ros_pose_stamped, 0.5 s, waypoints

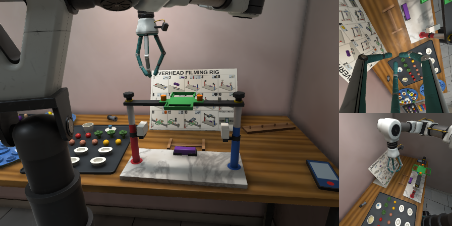R 389 -287 1095, -1 0 -100, -31 95 0, 24, tips 0 -18 199, 16 9 200, -16 9 199. Base. Camera -482 -235 1253, 93 -13 -35, -15 -99 -5
pose: {position: {x: 0.3893, y: -0.2869, z: 1.0952}, orientation: {x: 0.157, y: -0.988, z: -0.001, w: 0.003}}
gripper: {position: 0.0241}
thumb: {thumb_x: 0.0000, thumb_y: -0.0184, thumb_z: 0.1991}
index: {index_x: 0.0158, index_y: 0.0095, index_z: 0.1995}
middle: {middle_x: -0.0161, middle_y: 0.0091, middle_z: 0.1992}
base: {forward: 0.0000, left: 0.0000, turn_left: 0.000}

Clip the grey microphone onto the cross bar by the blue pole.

pose: {position: {x: 0.4003, y: -0.2709, z: 1.0966}, orientation: {x: 0.230, y: -0.973, z: -0.002, w: 0.004}}
gripper: {position: 0.0432}
thumb: {thumb_x: 0.0000, thumb_y: -0.0294, thumb_z: 0.1991}
index: {index_x: 0.0258, index_y: 0.0145, index_z: 0.1996}
middle: {middle_x: -0.0261, middle_y: 0.0151, middle_z: 0.1992}
base: {forward: -0.0003, left: 0.0000, turn_left: 0.000}
